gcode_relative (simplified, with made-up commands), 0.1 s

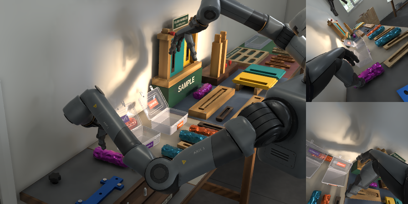R 623 -66 334, 0 0 -100, 100 0 0, 96, tips 17 -13 122, 29 106 124, 6 107 125, -18 107 121. L 594 334 106, 6 -21 -98, -30 93 -22, 55, tips 17 -11 124, 27 -83 125, 6 -82 124, -16 -83 121. Base. Camera -440 1113 826, 66 -63 -41, -69 -73 2

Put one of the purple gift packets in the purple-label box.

T2 G91 G1 X0.5 Y-2.4 Z-4.1 A0.0 B0.0 C0.0 S55.2
